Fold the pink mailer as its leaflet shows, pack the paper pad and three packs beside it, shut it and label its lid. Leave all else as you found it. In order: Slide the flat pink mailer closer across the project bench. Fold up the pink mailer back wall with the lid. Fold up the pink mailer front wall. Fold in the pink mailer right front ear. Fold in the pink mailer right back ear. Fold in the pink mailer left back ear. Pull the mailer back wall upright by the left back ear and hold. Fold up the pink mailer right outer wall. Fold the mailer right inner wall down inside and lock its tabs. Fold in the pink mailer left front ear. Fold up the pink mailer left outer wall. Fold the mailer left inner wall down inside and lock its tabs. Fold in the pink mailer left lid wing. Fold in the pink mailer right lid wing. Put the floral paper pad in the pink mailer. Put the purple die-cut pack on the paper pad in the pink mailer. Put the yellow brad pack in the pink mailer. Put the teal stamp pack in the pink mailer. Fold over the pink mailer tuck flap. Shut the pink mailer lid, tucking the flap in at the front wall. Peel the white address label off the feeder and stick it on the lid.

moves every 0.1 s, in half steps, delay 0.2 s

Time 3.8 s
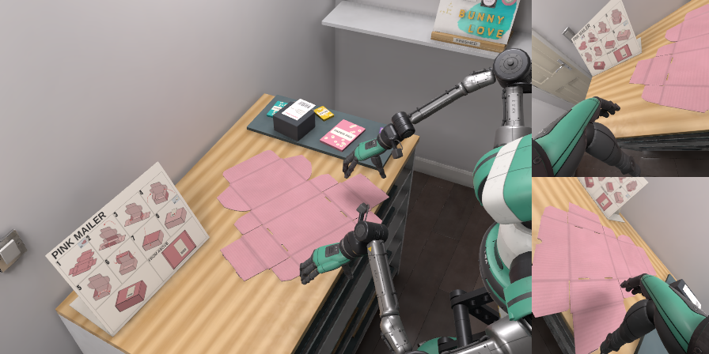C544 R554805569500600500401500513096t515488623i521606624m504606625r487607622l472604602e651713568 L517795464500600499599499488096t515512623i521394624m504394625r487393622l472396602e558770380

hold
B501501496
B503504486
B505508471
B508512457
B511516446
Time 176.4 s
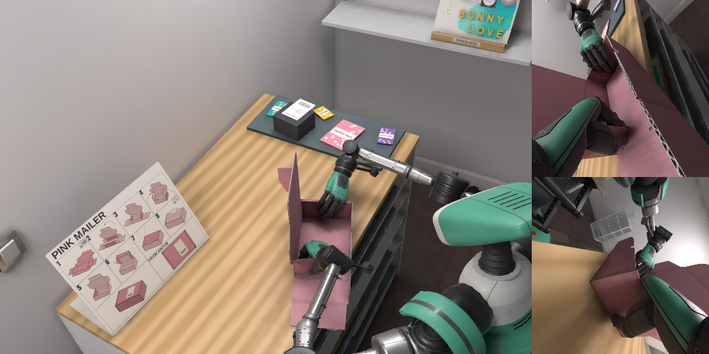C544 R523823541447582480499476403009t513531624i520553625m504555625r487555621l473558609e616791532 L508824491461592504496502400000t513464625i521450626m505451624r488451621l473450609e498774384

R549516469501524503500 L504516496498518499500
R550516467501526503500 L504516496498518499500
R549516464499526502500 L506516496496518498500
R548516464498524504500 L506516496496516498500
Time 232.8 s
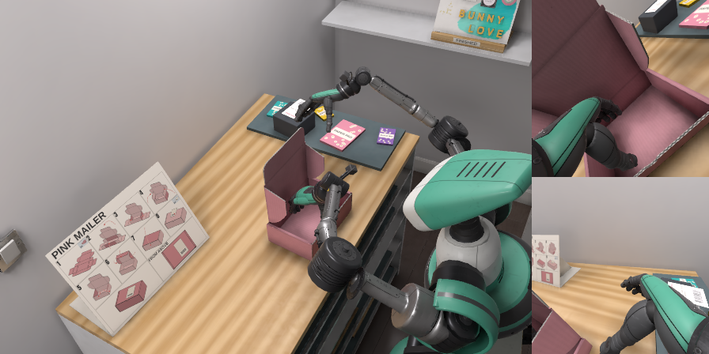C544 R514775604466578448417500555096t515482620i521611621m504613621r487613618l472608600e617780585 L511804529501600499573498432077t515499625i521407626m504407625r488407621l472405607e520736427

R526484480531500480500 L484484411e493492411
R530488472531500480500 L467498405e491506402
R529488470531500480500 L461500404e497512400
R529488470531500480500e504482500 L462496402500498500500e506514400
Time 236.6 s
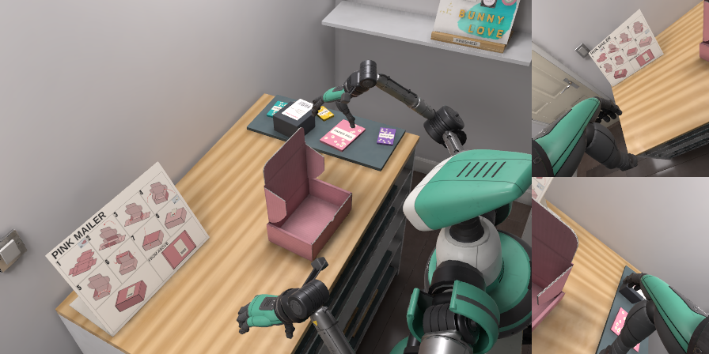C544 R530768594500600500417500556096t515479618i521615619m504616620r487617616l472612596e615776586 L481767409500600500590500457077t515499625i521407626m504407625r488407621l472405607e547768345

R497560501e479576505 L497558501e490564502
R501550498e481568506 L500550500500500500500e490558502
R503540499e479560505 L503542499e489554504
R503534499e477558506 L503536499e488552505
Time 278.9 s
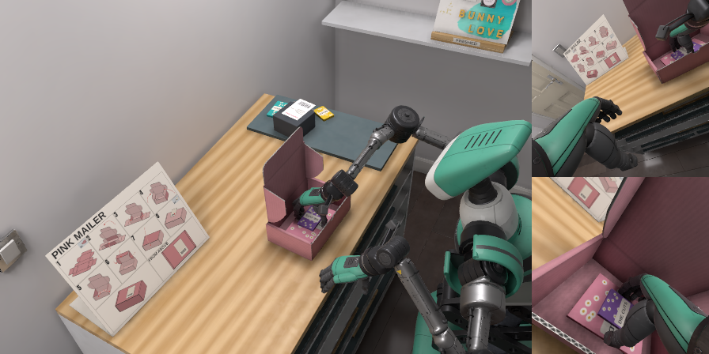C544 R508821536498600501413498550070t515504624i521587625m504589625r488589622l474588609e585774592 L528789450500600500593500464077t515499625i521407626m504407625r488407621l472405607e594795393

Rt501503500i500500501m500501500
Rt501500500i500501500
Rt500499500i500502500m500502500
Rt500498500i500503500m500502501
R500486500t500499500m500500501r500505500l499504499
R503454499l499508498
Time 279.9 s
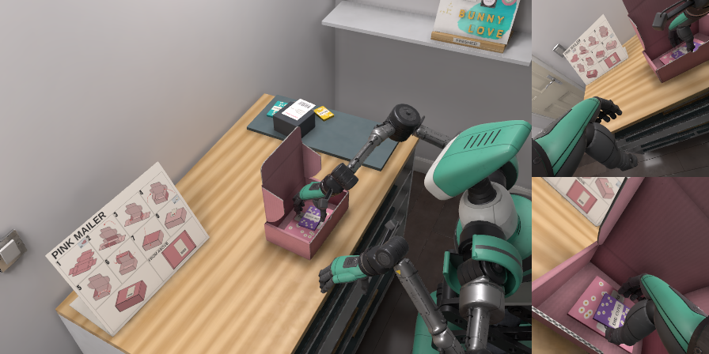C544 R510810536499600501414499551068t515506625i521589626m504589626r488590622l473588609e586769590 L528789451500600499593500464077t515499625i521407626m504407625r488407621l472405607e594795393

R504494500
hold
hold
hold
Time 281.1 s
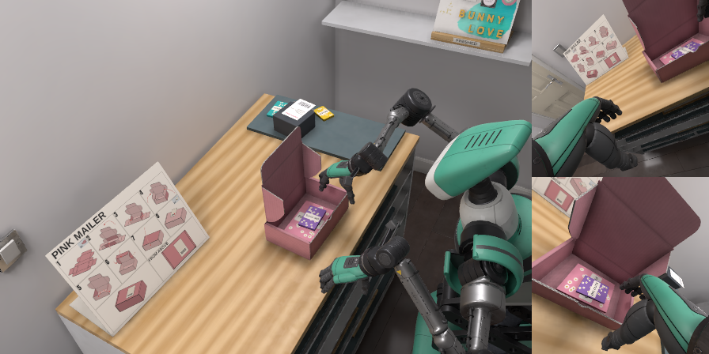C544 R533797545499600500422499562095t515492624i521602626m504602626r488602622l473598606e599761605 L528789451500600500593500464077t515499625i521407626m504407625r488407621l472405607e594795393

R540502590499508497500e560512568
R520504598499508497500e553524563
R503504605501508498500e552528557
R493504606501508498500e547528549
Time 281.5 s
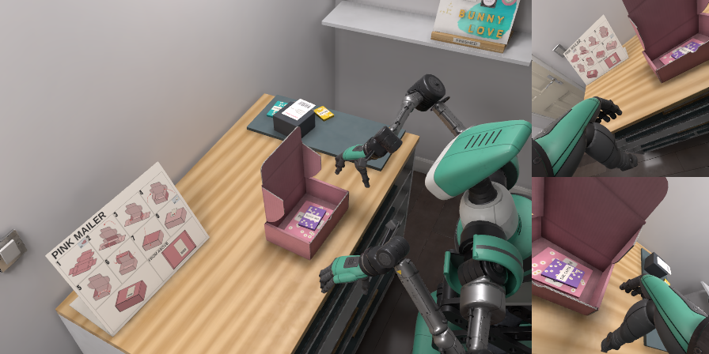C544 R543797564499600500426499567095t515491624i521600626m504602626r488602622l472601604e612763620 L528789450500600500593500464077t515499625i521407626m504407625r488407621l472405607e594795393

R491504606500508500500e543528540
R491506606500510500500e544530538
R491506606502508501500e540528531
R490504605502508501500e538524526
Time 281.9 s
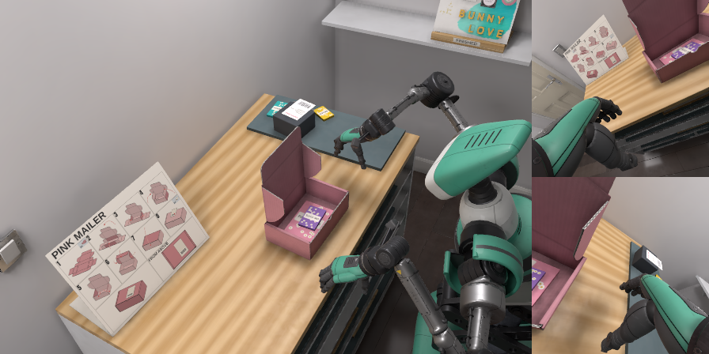C544 R542798587499600500430499571095t515491624i521600626m504602626r488603622l472601604e622769629 L528789451500600500593500464077t515499625i521407626m504407625r488407621l472405607e594795393

R491504606500508500500
R491504606500508500500
R491504606502508501500
R490504605502508501500
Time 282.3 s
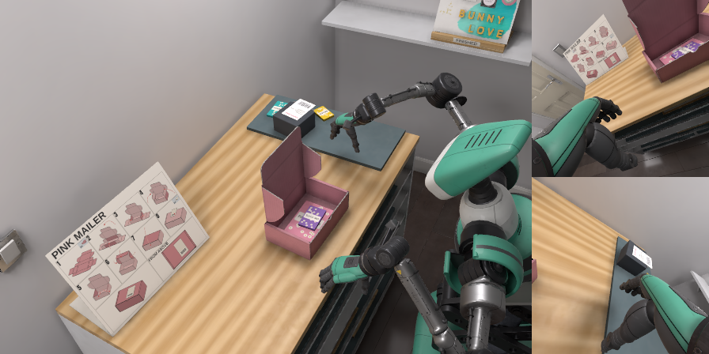C544 R540799611500600500434500575095t515491624i521600626m504602626r488603622l472601604e630775635 L528789451500600500593500464077t515499625i521407626m504407625r488407621l472405607e594795393

R490504605500508500500
R491504606502508501500
R491504606501508503500
R489504606501508503500
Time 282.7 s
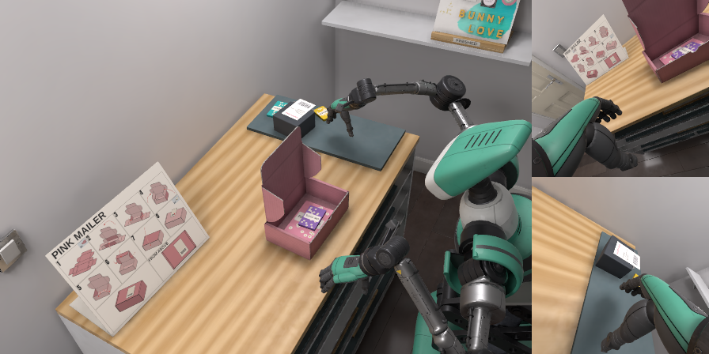C544 R538801634500600500439500579095t515491624i521600626m504602626r488603622l472601604e633779637 L528789451500600500593500464077t515499625i521407626m504407625r488407621l472405607e594795393

R489504606502510501500e496498498
R491506603502508501500
R487508592502508501500
R482516580
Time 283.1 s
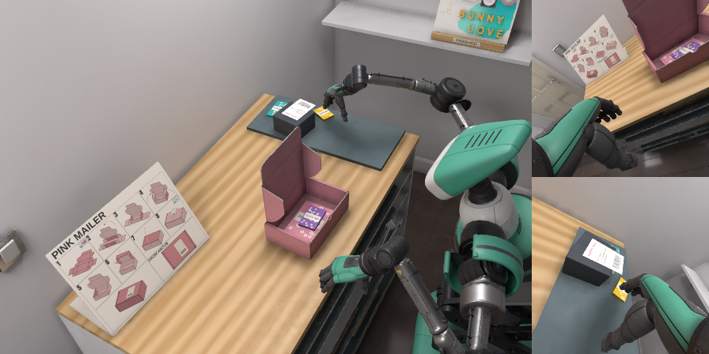C544 R536802657500600500444500583095t515491624i521600626m504602626r488603622l472601604e632780637 L528789451500600499593500464077t515499625i521407626m504407625r488407621l472405607e594795393

R477528555501504503500
R471540530
R467546517
R467546512
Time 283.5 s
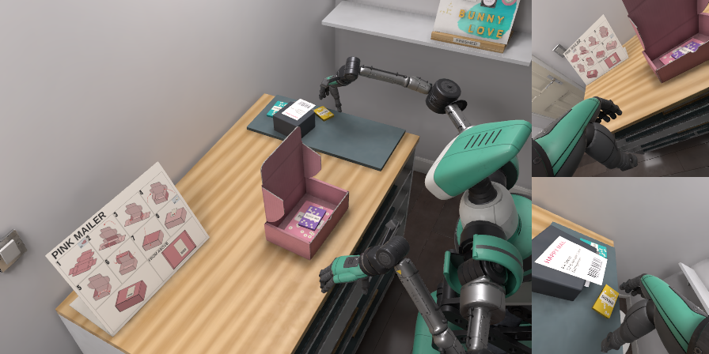C544 R532807673500600500447499585095t515491624i521600626m504602626r488603622l472601604e627782636 L528789451500600499593500464077t515499625i521407626m504407625r488407621l472405607e594795393

R480528508
R495508502500500500500
R500498500
hold
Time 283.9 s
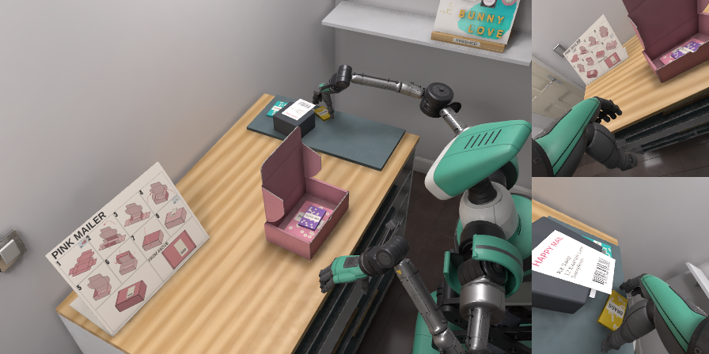C544 R527815675500600501447499585095t515491624i521600626m504602626r488603622l472601604e623784635 L528789451500600499593500464077t515499625i521407626m504407625r488407621l472405607e594795393

hold
hold
R502504501
R503506504
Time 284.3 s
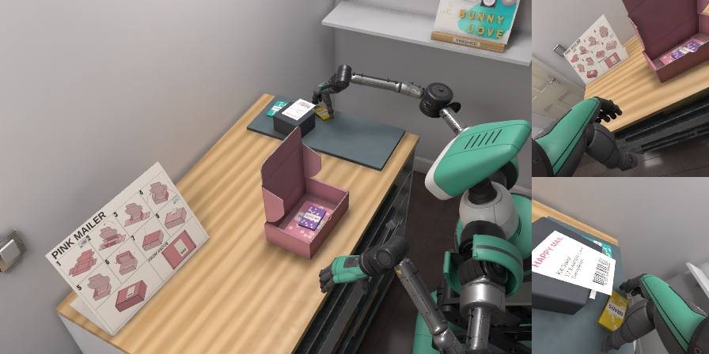C544 R527815675500600501447499585095t515491624i521600626m504602626r488603622l472601604e623784635 L528789451500600499593500464077t515499625i521407626m504407625r488407621l472405607e594795393

R502510505
R502510505500498500500
R501510503
R500508500
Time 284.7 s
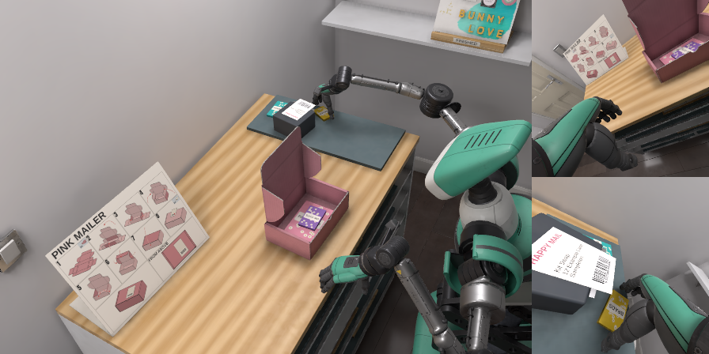C544 R527817676500600501447499585095t515491624i521600626m504602626r488603622l472601604e623785635 L528789451500600499593500464077t515499625i521407626m504407625r488407621l472405607e594795393

R500510500
R500510500
R500510500
R500510500
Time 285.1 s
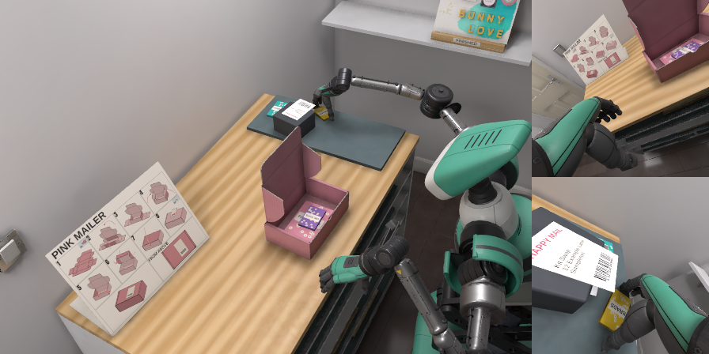C544 R527819676500600501447499584095t515491624i521600626m504602626r488603622l472601604e624786636 L528789451500600499593500464077t515499625i521407626m504407625r488407621l472405607e594795393

R501510498
R501510498
R500498500
Rm500499500
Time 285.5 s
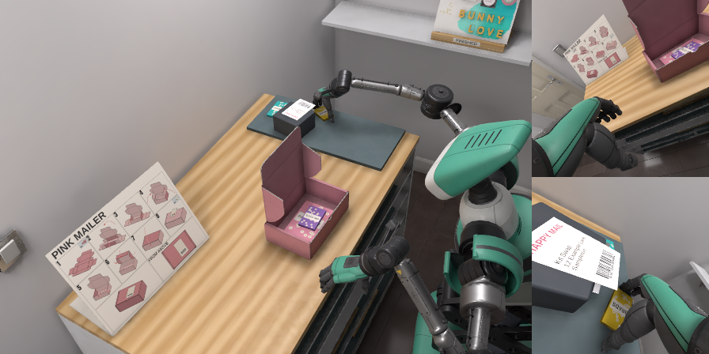C544 R527821676499600501447498584096t515491624i521600626m504603625r488603622l472601604e624786636 L528789450500600500593500464077t515499625i521407626m504407625r488407621l472405607e594795393

hold
hold
hold
hold
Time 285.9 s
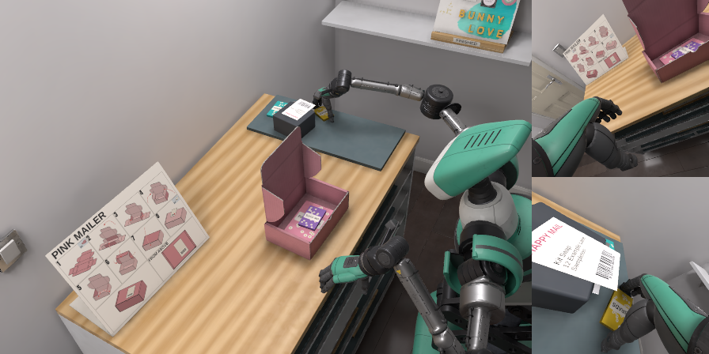C544 R527820676500600501447499584095t515491624i521600626m504602625r488603622l472601604e624786636 L528789451500600499593500464077t515499625i521407626m504407625r488407621l472405607e594795393

Rt500506500i500498499m500494500r500496500l500495502
Rt500512500i500493499m500488500r500490500l500491504
Rt500512500i500493499m500488500r500489500l500489504
Rt500511500i500494498m500488500r500489500l500493502
Rt500506500i500493499m500490500r500489500l500496500
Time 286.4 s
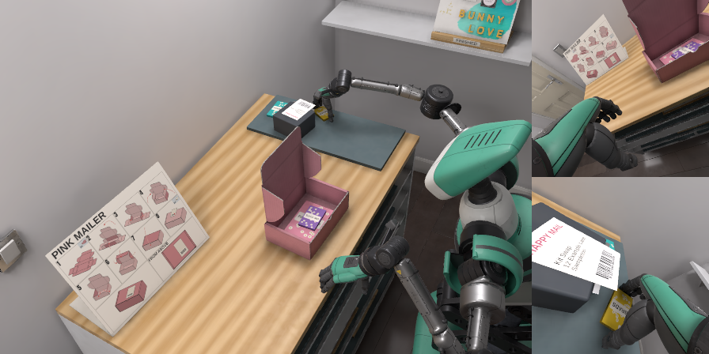C544 R527820676500600501447499584078t515501624i521594627m504593625r488595622l473592608e624786636 L528789451500600499593500464077t515499625i521407626m504407625r488407621l472405607e594795393

Rt500502500i500501500m501500500r500495500l499502499
Rt500509501i500499501m500501500r500501500
Rt499517500i500496501m501500500r500501499
Rt499518500i500493501m500496500
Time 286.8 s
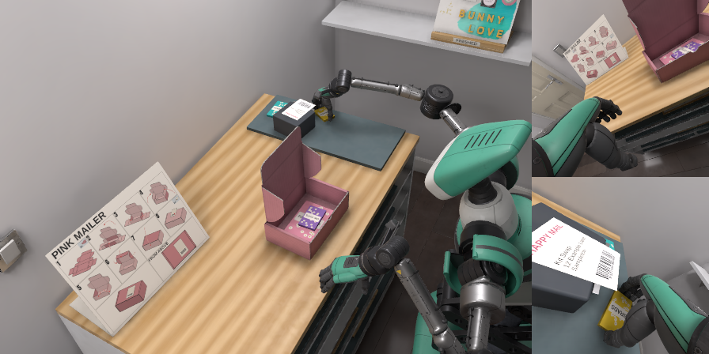C544 R527820676500600501446499584073t516502624i521591625m504589625r488587622l473583611e624786636 L528789451500600499593500464077t515499625i521407626m504407625r488407621l472405607e594795393

Rr500498500
Rt500515499i500492500m500494499r500497500
R502500501t500514499
hold
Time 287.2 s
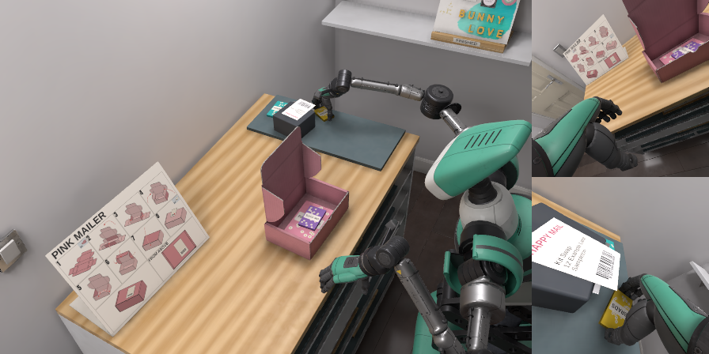C544 R527820676500600501447499584070t515506624i521590626m504590625r487590621l473584611e624786636 L528789451500600499593500464077t515499625i521407626m504407625r488407621l472405607e594795393

hold
R500500500
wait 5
R505480498
R511460496
R522444487
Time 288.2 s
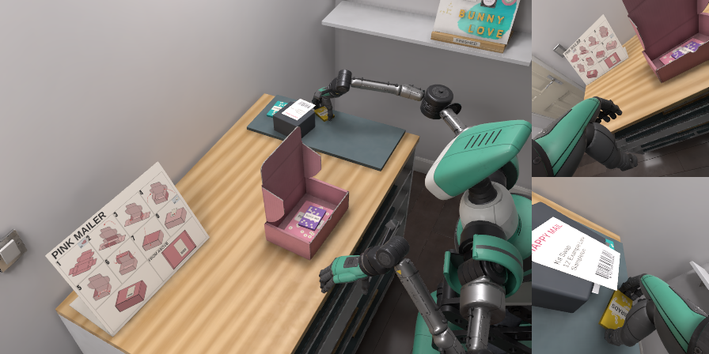C544 R527819676500600501446499584070t515505624i521590626m504590625r487589621l473584611e624786636 L528789451500600499593500464077t515499625i521407626m504407625r488407621l472405607e594795393

R534436477
R543434468
R543438459501498498500
R532454442501496498500
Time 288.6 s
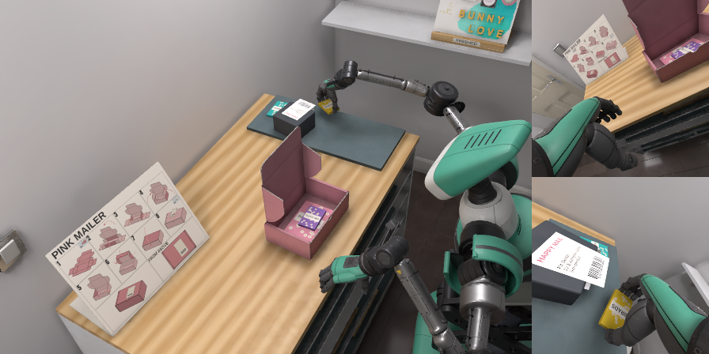C544 R534806671499600501447499585070t515505624i521590626m504590625r487589621l473584611e629783637 L528789451500600499593500464077t515499625i521407626m504407625r488407621l472405607e594795393

R521470423500494500500e523488503
R512484405498492499500
R508490396498490499500
R503496392499490497500
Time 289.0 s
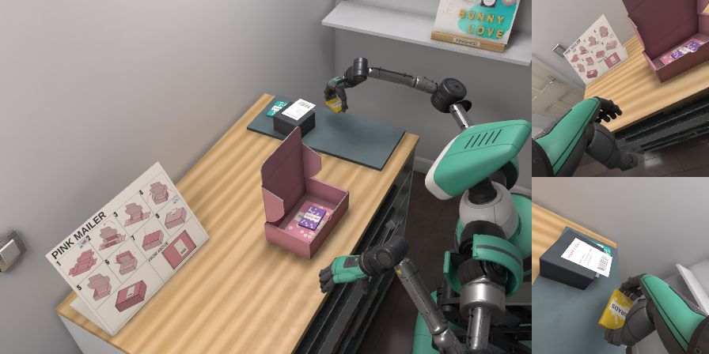C544 R539799656499600501443498582070t515505624i521590626m504590625r487589621l473585610e635781638 L528789451500600499593500464077t515499625i521407626m504407625r488407621l472405607e594795393

R503496392499490497500
R501496391498490499500e486486493
R503496392498490499500e487480491
R503494392500490500500
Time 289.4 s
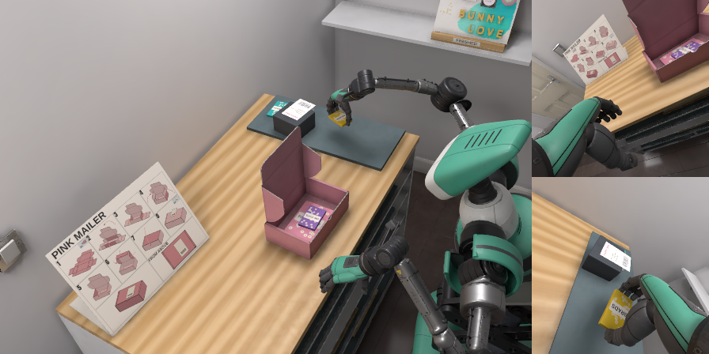C544 R539798633499600501437499578070t515505624i521590626m504590625r487589621l473585610e633780637 L528789451500600499593500464077t515499625i521407626m504407625r488407621l472405607e594795393

R505494393500490500500
R503496392498490499500
R502496394498490499500
R504496394499490497500e463470475
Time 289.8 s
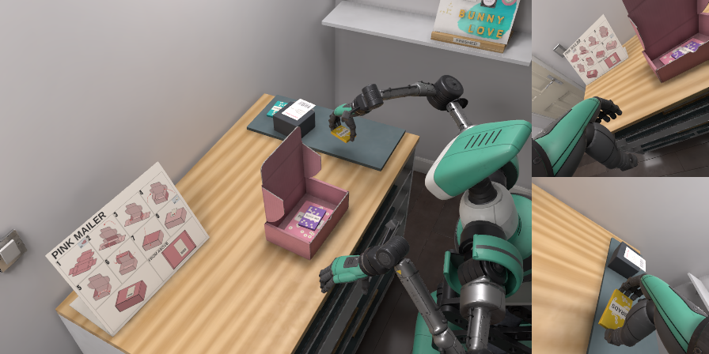C544 R540797609499600501432498573070t515505624i521590626m504590625r487589621l473585610e627776634 L528789451500600499593500464077t515499625i521407626m504407625r488407621l472405607e594795393

R504494394500490500500t499515499i500494500m500496500r501497501
R504494394500490500500
R501494395498490499500
R501494395498490499500t499515500m500495500r501498500e453472456
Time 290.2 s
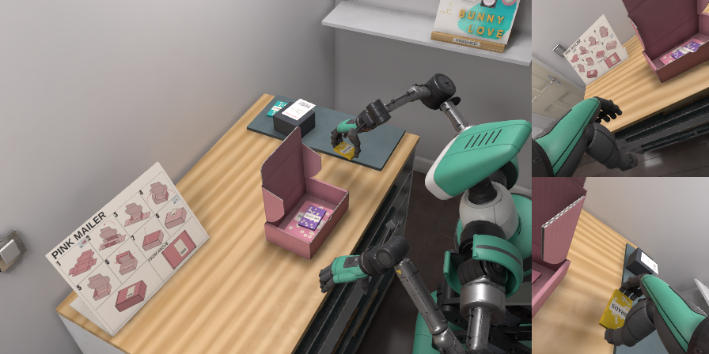C544 R541796586499600502426498568070t515506624i521590625m504590625r488590622l473585610e618770628 L528789451500600499593500464077t515499625i521407626m504407625r488407621l472405607e594795393

R499494396500490500500e452470449
R485496401500492500500e448474443
R471498407500494500500e443480435
R453500411e442484428
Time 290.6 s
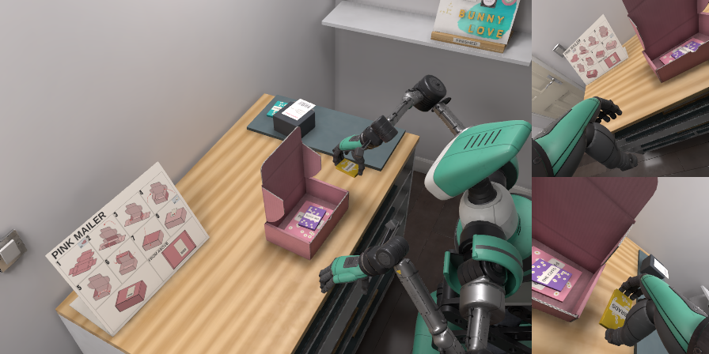C544 R539795563499600501422498562070t514506624i521590625m504590625r488590622l473585610e607764617 L528789451500600499593500464077t515499625i521407626m504407625r488407621l472405607e594795393

R439500417e444488420
R429504424e446496417
R422506429t501515500r500498500e450506417
R414510443e457510418
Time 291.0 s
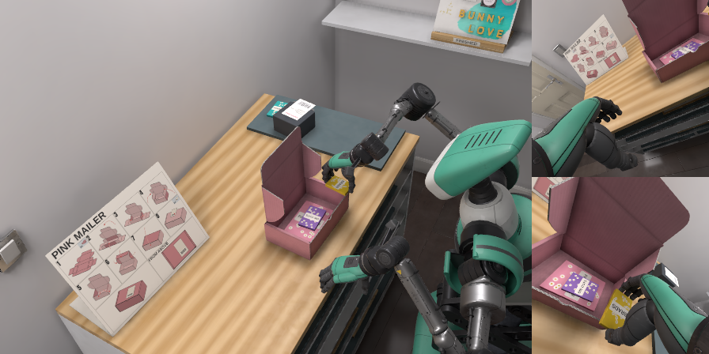C544 R527796544500600502421499561070t514506624i521590625m504590625r488590622l473586610e595761600 L528789450500600499593500464077t515499625i521407626m504407625r488407621l472405607e594795393

R413516460e465516427
R442508482
R479502496
hold
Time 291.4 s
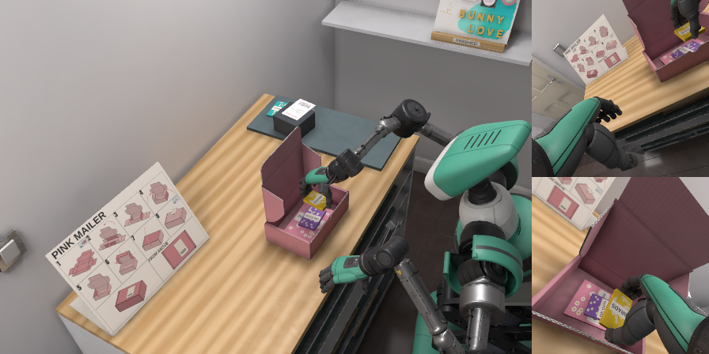C544 R511798535500600502421499561070t515506625i521591625m504590625r488590622l473586610e587764584 L528789450500600499593500464077t515499625i521407626m504407625r488407621l472405607e593795393

hold
hold
hold
hold
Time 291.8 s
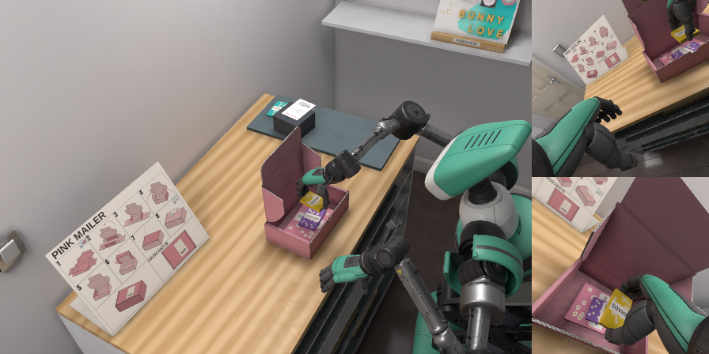C544 R511798535499600501421499561070t515506625i521591625m504590625r488590622l473586610e587764584 L528789451500600499593500464077t515499625i521407626m504407625r488407621l472405607e594795393

R499498502
hold
hold
hold
R487524504498498499500
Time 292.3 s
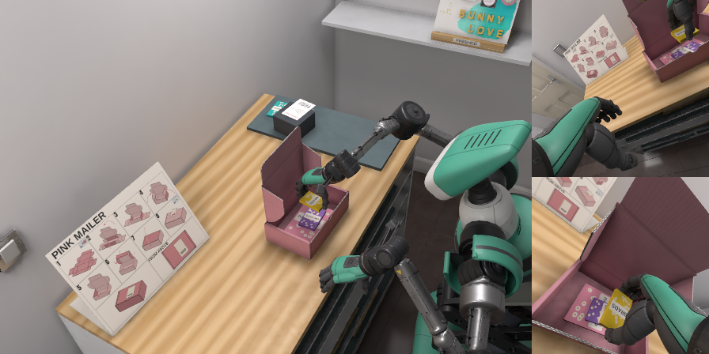C544 R511798535499600501421499561070t515506625i521591625m504590625r488590622l473586610e587764584 L528789451500600499593500464077t515499625i521407626m504407625r488407621l472405607e594795393

R474550512
R478562513
R487560509
R494552504499500502500
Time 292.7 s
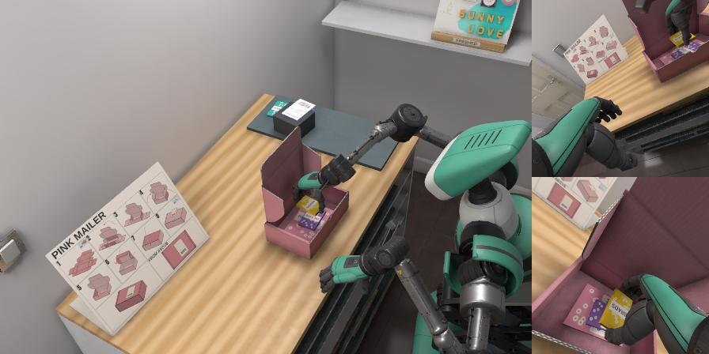C544 R507807537500600501420500561070t515506625i521591625m504590625r488590622l473586610e585769586 L528789451500600499593500464077t515499625i521407626m504407625r488407621l472405607e594795393

R498544499e496512507
R500534500
R502522501t500511500i500495501m500496500r500499500l499503499
R502512501t500504500i500498500m500499500l500501500
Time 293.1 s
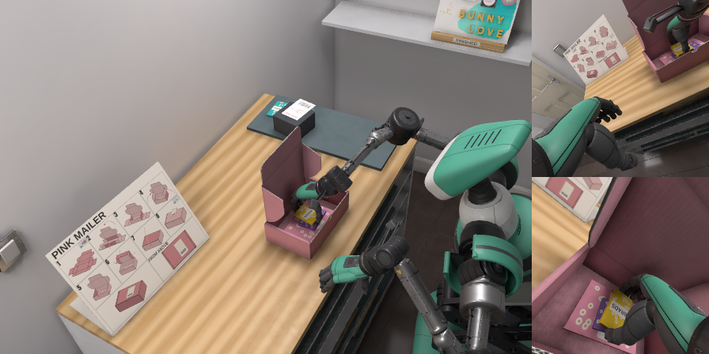C544 R506817537499600500420499561070t515506625i521591625m504590625r488590622l473586610e584772587 L528789451500600500593500464077t515499625i521407626m504407625r488407621l472405607e594795393

Rt500499500i500501500m500501500r500501500
Rt500499500i500501500m500501500r500501500l500501500
Rt500499500i500502500m500502500r500502500l500502499
Rt500498500i500502500m500503500r500503500l500502499
Rt500494500i500505500m500505500r500506500l499507497
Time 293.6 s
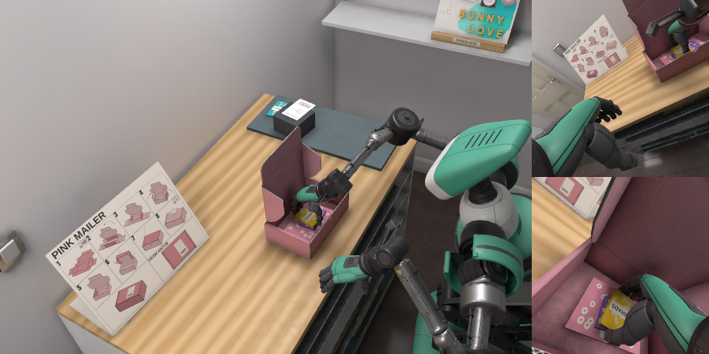C544 R506819537499600500420499561074t515504625i521593625m504592625r488591622l473587610e584773588 L528789451500600499593500464077t515499625i521407626m504407625r488407621l472405607e594795393

Rt500493500l500507498
Rl500507498
Rm500501500l499508497
Rr499501500
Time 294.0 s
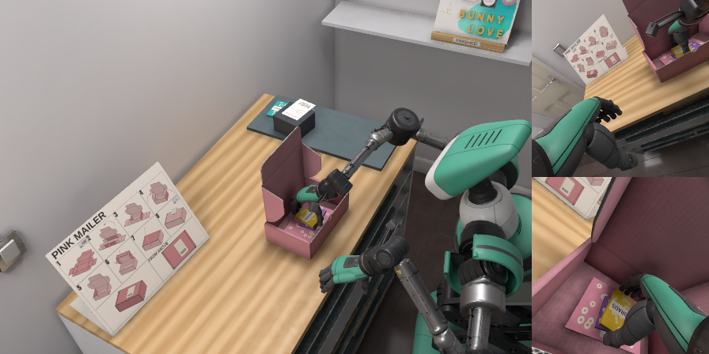C544 R506819537499600500420499561085t515497625i521598625m504597625r488597622l473591608e584773588 L528789451500600499593500464077t515499625i521407626m504407625r488407621l472405607e594795393

hold
hold
hold
hold
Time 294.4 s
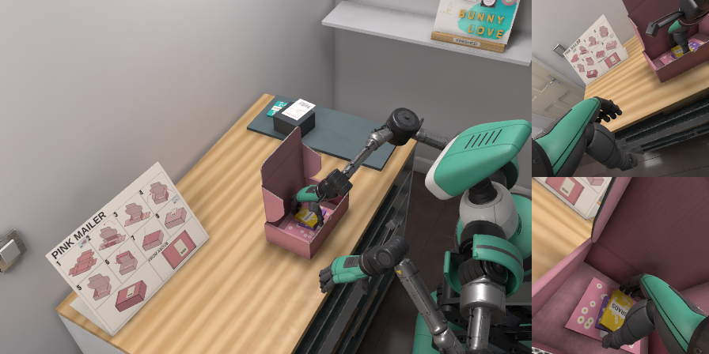C544 R506819537499600500420499561087t515496625i521598625m504597625r487598622l472598606e584773588 L528789451500600499593500464077t515499625i521407626m504407625r488407621l472405607e594795393

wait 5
R509464496
R518432491
R538422483
R557428480t500502500i500497500m500497500r500498500l500498501
R572440487t500504500i500495500m500495500r500496500l500496502e527458514
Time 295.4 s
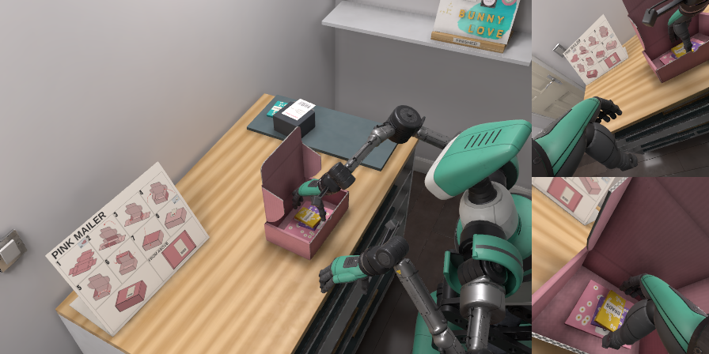C544 R510807535499600500420499561087t515496625i521598625m504597625r487598622l472598606e585768587 L528789451500600499593500464077t515499625i521407626m504407625r488407621l472405607e594795393

R580454502502500501500t500504500i500495500e530464529
R581472534504500502500t500499500i500499500m500500499r500497500e535480556
R578488564503500504500t500505500i500497500m500499500e544492581
R577500579503498504500t500501500i500499500e554500592
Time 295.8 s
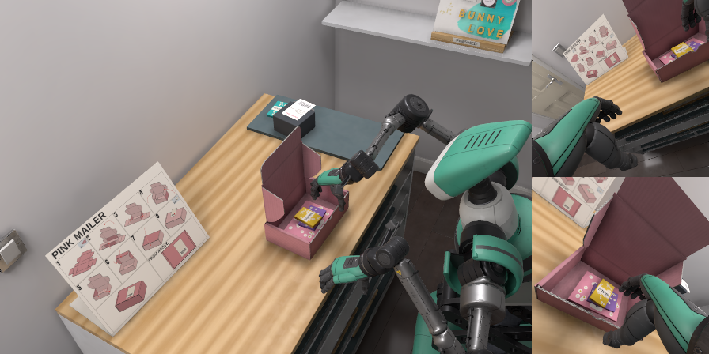C544 R528797538497600502420496561079t515499625i521593625m504593625r487594622l472594607e592761594 L528789450500600500593500464077t515499625i521407626m504407625r488407621l472405607e594795393

R577502584504498502500t500502500i500498500r500499500
R564500586504500502500i500501500
R547500589504500502500
R521498596504498502500e565522571
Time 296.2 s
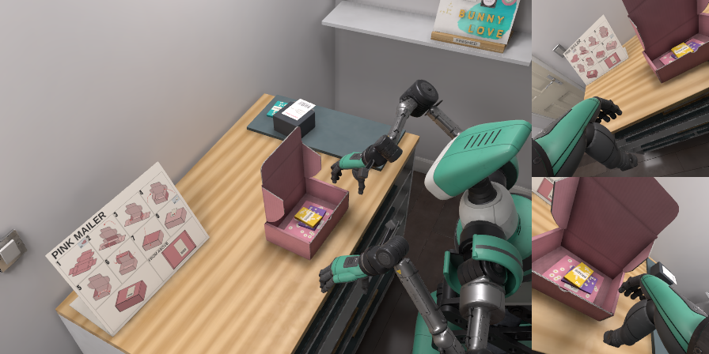C544 R541797554494600503420493560075t515502625i521591625m504592625r487593622l472594608e604763613 L528789451500600500593500464077t515499625i521407626m504407625r488407621l472405607e594795393

R500496603504498502500e561524560
R489494606503500504500e555530550
R484496606503500504500e555532546
R483496605503498504500e552534540
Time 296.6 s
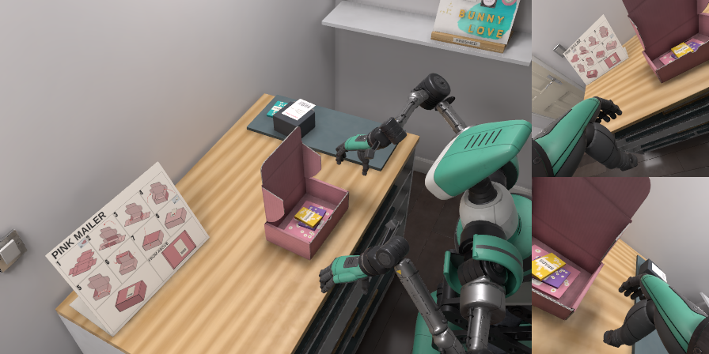C544 R542796579491599506420489559075t515502625i521592625m504592625r487593622l472594608e618768627 L528789451500600500593500464077t515499625i521407626m504407625r488407621l472405607e594795393

R482492607504498504500e548532533
R482492607504500504500e545528527
R483492605503500504500e541522521
R483494605503500504500
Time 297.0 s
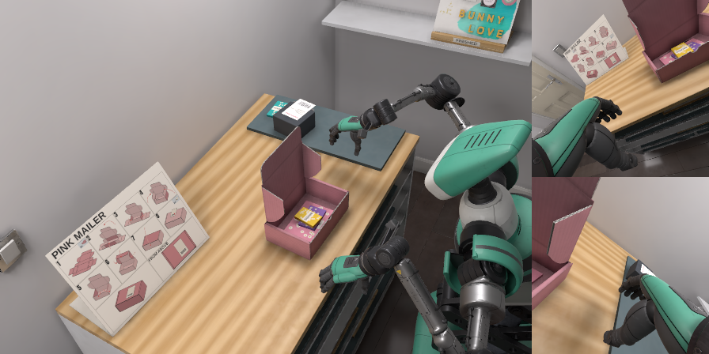C544 R538795600489599508420486558076t515502625i521592625m504592625r487593622l472594608e628775634 L528789451500600500593500464077t515499625i521407626m504407625r488407621l472405607e594795393

R482492607504500506500
R482494607
R483492605503498504500
R483492605504498504500
